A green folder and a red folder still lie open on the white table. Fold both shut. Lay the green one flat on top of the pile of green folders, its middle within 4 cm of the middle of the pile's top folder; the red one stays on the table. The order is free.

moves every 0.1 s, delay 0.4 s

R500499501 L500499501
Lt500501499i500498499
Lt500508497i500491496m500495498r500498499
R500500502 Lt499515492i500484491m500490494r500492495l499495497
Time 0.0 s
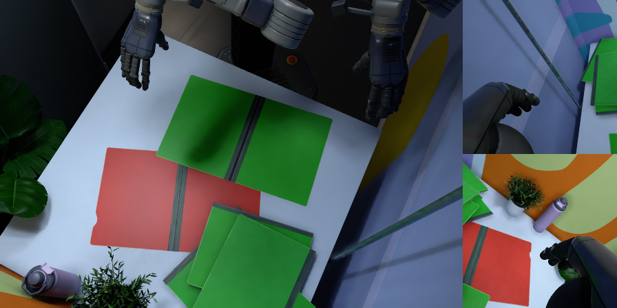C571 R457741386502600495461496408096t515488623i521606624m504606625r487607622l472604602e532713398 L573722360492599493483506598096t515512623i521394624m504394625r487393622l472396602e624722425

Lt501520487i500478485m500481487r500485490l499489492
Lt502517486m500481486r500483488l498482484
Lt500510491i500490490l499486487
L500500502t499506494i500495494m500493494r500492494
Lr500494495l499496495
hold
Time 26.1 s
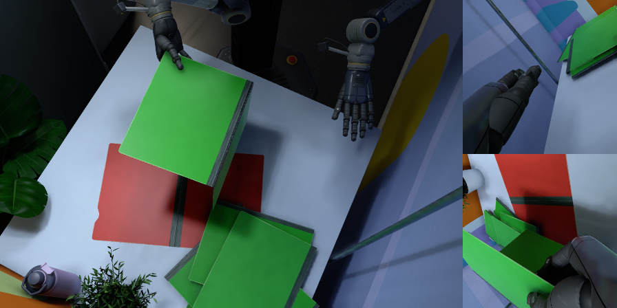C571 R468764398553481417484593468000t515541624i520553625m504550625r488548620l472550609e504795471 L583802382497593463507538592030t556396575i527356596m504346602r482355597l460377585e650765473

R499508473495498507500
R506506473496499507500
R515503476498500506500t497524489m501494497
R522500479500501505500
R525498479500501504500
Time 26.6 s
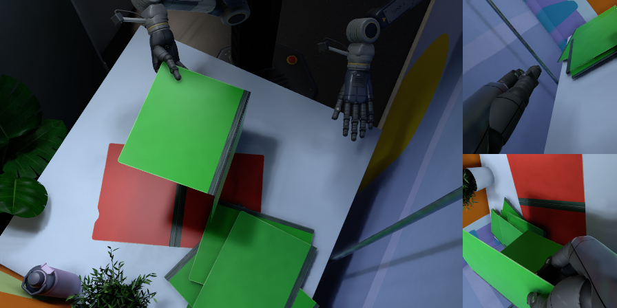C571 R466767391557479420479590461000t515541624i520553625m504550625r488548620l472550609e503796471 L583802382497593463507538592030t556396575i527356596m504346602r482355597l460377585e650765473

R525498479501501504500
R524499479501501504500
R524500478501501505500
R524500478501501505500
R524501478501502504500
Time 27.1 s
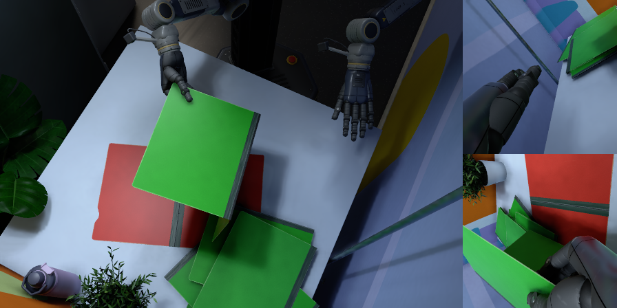C571 R475769377559484421470586459000t515541624i520553625m504549625r488548620l472550609e501795476 L583802382497593463507538592030t556396575i527356596m504346602r482355597l460377585e650765473

R523503478501502505500
R522505478501501505500
R521506477501501505500
R521508477501501505500
R521509477501501505500
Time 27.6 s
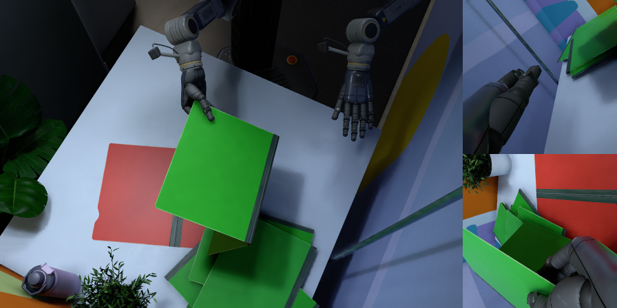C571 R488769365559491420462584462000t515541624i520553625m504550625r488548620l472550609e495796474 L583802382497593463507538592030t556396575i527356596m504346602r482355597l460377585e650766473

R520511477501501505500
R519512477501501505500
R518513477502501505500
R517514477502501506500t496523490i500486494m500495498
R515515477502501506500
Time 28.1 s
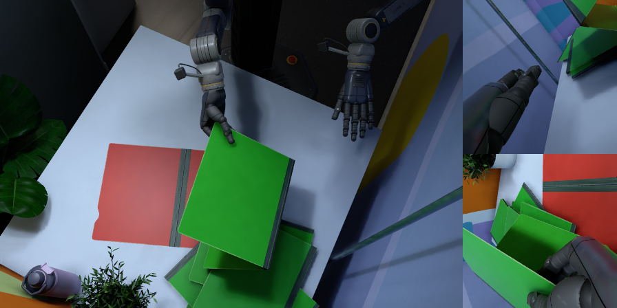C571 R502774350558500419452581465000t515541624i520553625m504550625r488548620l472550609e492798465 L583802382497593463507538592030t556396575i527356596m504346602r482355597l460377585e650766473

R514515476503501505500
R513514475504501504500
R512515475505501505500t496524489i498488495
R511515475505501505500
R509515474504501505500
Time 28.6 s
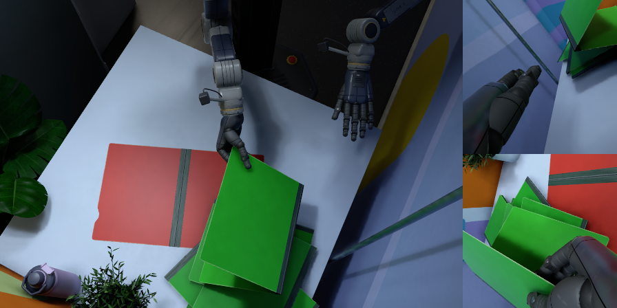C571 R511782337557508418444577469000t515540624i521553625m504550625r488548620l472550609e491798453 L583802382497593463507538592030t556396575i527356596m504346602r482355597l460377585e650766473

R508515473504500505500
R506514472505500505500i499487494m501494497
R504513473505501504500
R501512475504501503500
R499511477503500502500
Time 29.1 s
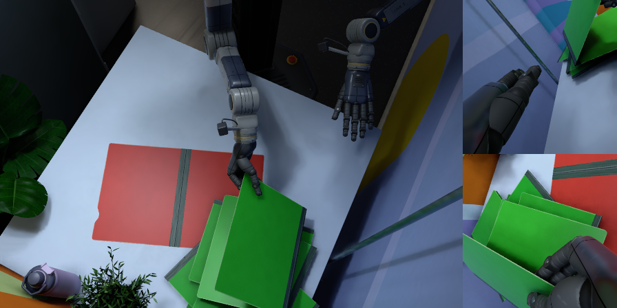C571 R518792321553522418435573478000t515540624i521553625m504550625r488548620l472550609e494796438 L583802382497593463507538592030t556396575i527356596m504346602r482355597l460377585e650766473

R497508482502500501500
R496506487502500500500
R497504492
R497502496m500496498
R498500498500500501500
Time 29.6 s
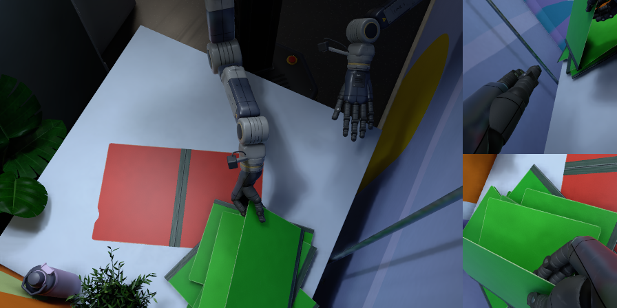C571 R520800306551533421430570484000t515540624i523552625m504550625r488548620l472550609e497790423 L583802382497593463507538592030t556396575i527356596m504346602r482355597l460377585e650766473

hold
hold
hold
R501499502t498512495i498493497m500498499
R501498502t500499500i500499500m500499500
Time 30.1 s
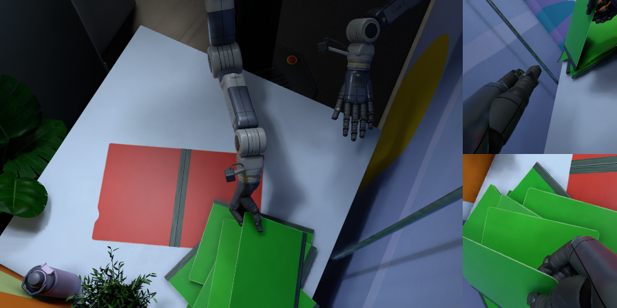C571 R519803301551535422430570486000t515540624i523553625m504549625r488548620l472550609e498788419 L583802382497593463507538592030t556396575i527356596m504346602r482355597l460377585e650766473

R502497502t500498500i500501500m500501500r500502500l500502500
R502497501t500498500i501503500m500503500r500503500l500503500
R502498501t499498500i501504500m500505500r500505500l499505500
R502500501t499493499i500509500m500511500r500508500l499513500
Rt499485500i499516500m500514500r500518501l500519500
R501500502t500479500i499520501m500522501r499526501l500522501
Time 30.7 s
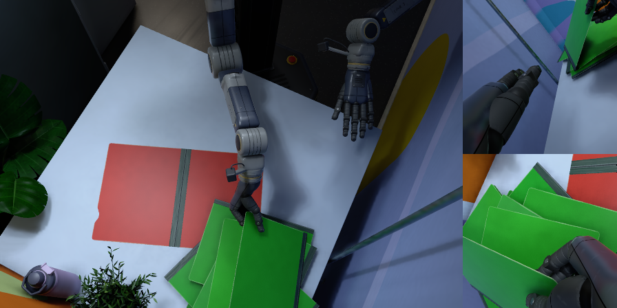C571 R519802302551535422430570486000t516538625i522553625m504549625r488548620l472550609e498788419 L583802382497593463507538592030t556396575i527356596m504346602r482355597l460377585e650766473

R502500502t500481500i499520500r500522501l500517501
R502500501m500515500r500514500l501514500
R502500501r500506500
R502500501r500503500
R501500502501501499500i499500500
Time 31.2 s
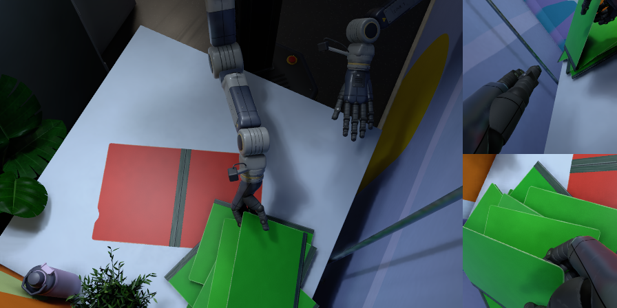C571 R520802302551535421430570486029t515524625i522570625m504566625r488567621l471570609e498788419 L583802382497593463507538592030t556396575i527356596m504346602r482355597l460377585e650766473

R499500502502501497500
R495502502504502495500
R492504501506504494500
R491507501508505492500
R489508501510506491500e497494490
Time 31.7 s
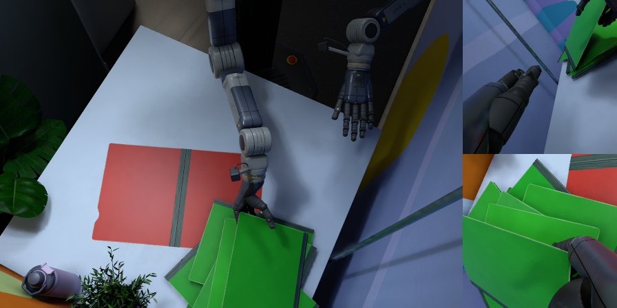C571 R521803302551535421430570487055t515512624i521583625m503581625r488581621l472584609e499788419 L583802382497593463507538592030t556396575i527356596m504346602r482355597l460377585e650766473

R488510500511507490500
R488511499511507489500
R488512500512507488500
R488513499512508488500
R489514499511507489500
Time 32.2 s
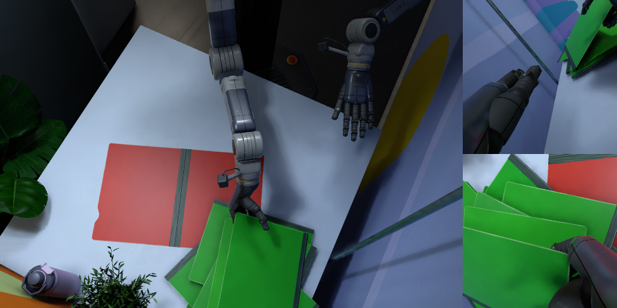C571 R517806302549539422440580502055t515512624i521583625m503581625r488581621l472584609e498786416 L583802382497593463507538592030t556396575i527356596m504346602r482355597l460377585e650766473

R491513499510506490500
R494510499508505492500
R496507499507504494500
R497505500505503495500
R498503501503502497500
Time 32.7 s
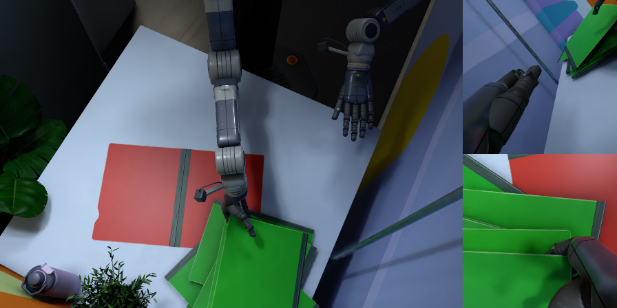C571 R511814301548545424461588527055t515512624i521583625m503581625r488582621l472584609e497781409 L583802382497593463507538592030t556396575i527356596m504346602r482355597l460377585e650766473

R497502505
R495500508
R493500512
R491500514
R490500516
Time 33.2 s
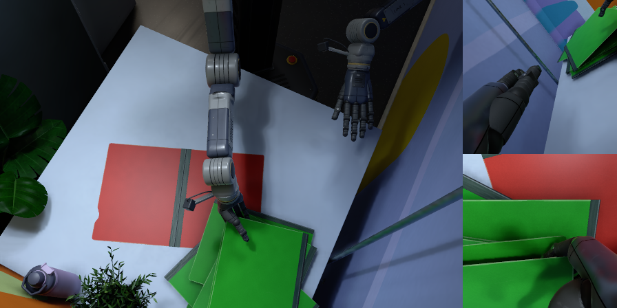C571 R509818301548548426474588540055t515512624i521583625m503581625r488582621l472584609e497777405 L583802382497593463507538592030t556396575i527356596m504346602r482355597l460377585e650766473

R490500516i500499500
R490501516i500498500
R490500516
R490498517
R489494518
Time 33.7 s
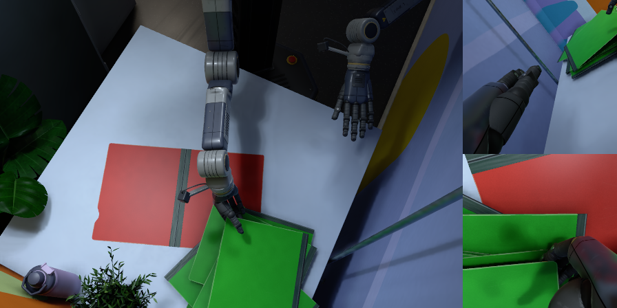C571 R505819306548548427474588540055t515512624i521583625m503581625r488582621l472584609e496782410 L583802382497593463507538592030t556396575i527356596m504346602r482355597l460377585e650766473

R489485517
R490479515
R494485509
hold
hold
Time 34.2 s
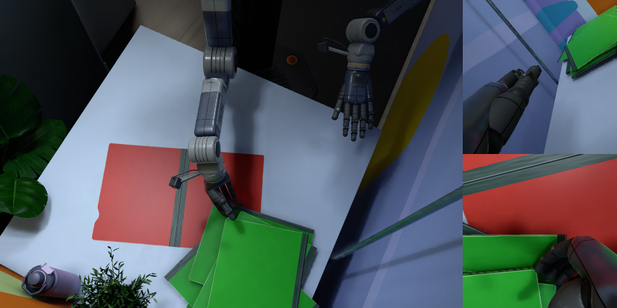C571 R499818316548548426473588540054t515512624i521581625m503581625r488582621l472584609e494787417 L583802382497593463507538592030t556396575i527356596m504346602r482355597l460377585e650766473

hold
hold
hold
R503496498497499502500 L497500501
R507493493494496506500 L493501500500502500500
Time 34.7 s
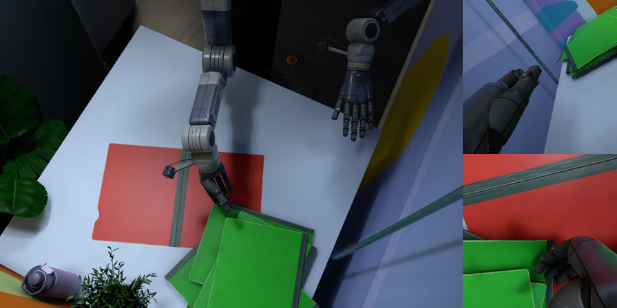C571 R496812320548548427473588540054t515512624i521581625m503581625r488582621l472584609e494788419 L583802382497593463507538592030t556396575i527356596m504346602r482355597l460377585e650766473

R511489487491493511500 L487503499500504499500
R515484482487491515500 L482504498500505499500
R518481478484488518500 L476506497500506500500
R520480476483487520500e499497496 L471507496500508500500e490501480
R521481475483486521500 L467508496500509499500e489500476
R520482476483485521500 L466509496501509499500
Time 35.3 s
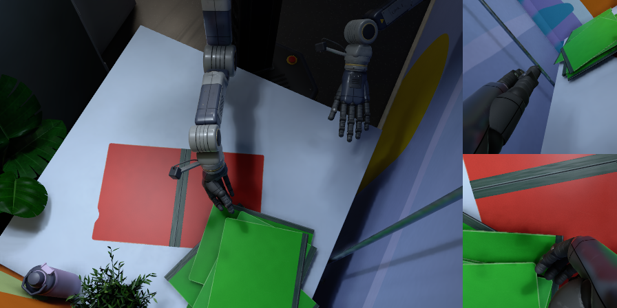C571 R499810316548546426463588531054t515512624i521581625m503581625r488582621l472584609e494788419 L580803382496593463510537592030t556396575i527356596m504346602r482355597l460377585e649766471

R520484477483485520500 L465509497501509499500
R520486477483484520500 L465509497500509499500
R520487478484483520500 L465510497500509499500e483502478
R519490480484483520500 L465510498500509500500e482500478
R518494482484482519500 L465509498500508500500e481500480
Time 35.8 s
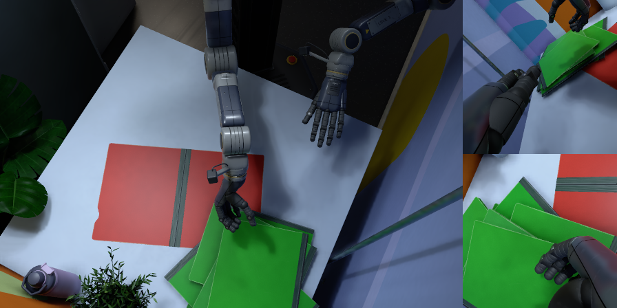C571 R510799302551542425429570491054t515512624i521581625m503581625r488582621l472584609e495786416 L563808379492593465524536590030t556396575i527356596m504346602r482355597l460377585e643768460

R518497484485481518500 L465509498500507499500e479501481
R516501487486481518500 L465509498500508499500e478501481
R515506490487480519500 L465509498500508500500e478501482
R513510493488480519500 L466509498499507500500e476501483
R512512497489480520500 L466509498499506500500e474500484
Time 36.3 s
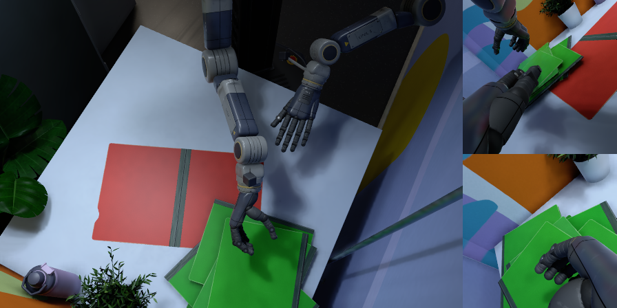C571 R521794291558541429419535453054t515512624i521581625m503581625r488582621l472584609e494784413 L545813378488594467539535585030t556396575i527356596m504346602r482355597l460377585e633769448

R511515501490481521500 L465508498500506500500
R509517504492482523500 L465508498500506501500
R508517506495484525500 L465508497499505501500
R508516508498485526500e479474481 L466508496499504501500e469498489
R509515509500486527500e482470478 L466507495500504501500
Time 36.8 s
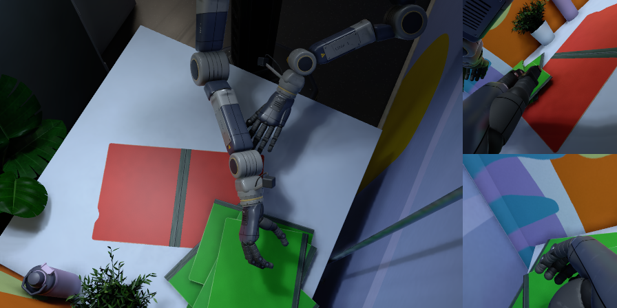C571 R531798285567550445443487419054t515512624i521581625m503581625r488582621l472584609e486781409 L524819376485594469552534579030t556396575i527356596m504346602r482355597l460377585e619769437

R508514509501488527500e489468477 L466506494500504502500
R508512509503489528500e496466476 L468506494
R508509508505489528500e504464476 L472505493499501502500
R508507508506490526500e511467478 L476504494500501502500
R507505507505492523500e516473483 L481503495500501502500
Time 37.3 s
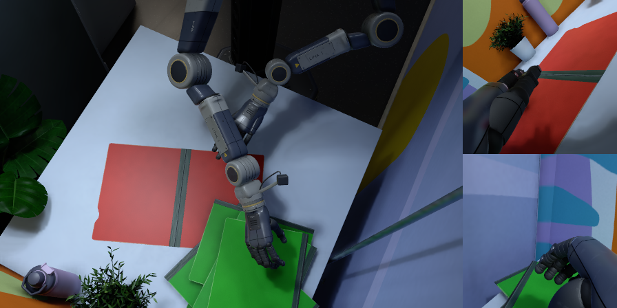C571 R534808288555572458479463409054t515512624i521581625m503581625r488582621l472584609e474770400 L505824374482594471558534574030t556396575i527356596m504346602r482355597l460377585e602767431

R506503506504494517500 L487501497
R504502505503496511500 L493500498
L497500499
R501499502
R501499501500500500500
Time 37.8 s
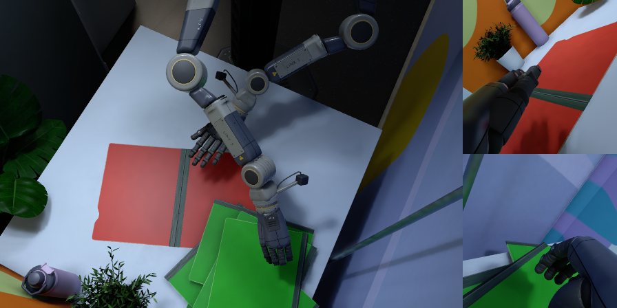C571 R537815292515595473519471406054t515512624i521581625m503581625r488582621l472584609e476753389 L488827369478594473560535572030t556396575i527356596m504346602r482355597l460377585e586766428

R501499502
hold
hold
L501499502
R501498502 L502499502
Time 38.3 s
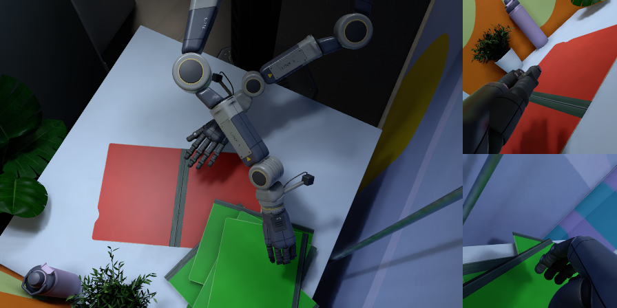C571 R537816292507597477525476406054t515512624i521581625m503581625r488582621l472584609e479750387 L486828369477593472560536571030t556396575i527356596m504346602r482355597l460377585e584766429

hold
hold
L501499501
hold
Rt503502501i500503500
